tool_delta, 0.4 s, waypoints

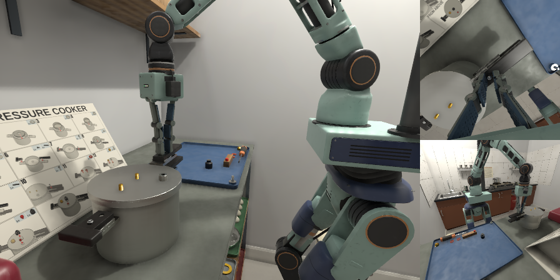R -119 151 564, 0 100 0, 62 0 79, 16. Base. Camera 1124, 0 23 97, 100 -2 0

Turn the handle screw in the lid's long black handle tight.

R500500500501500389500
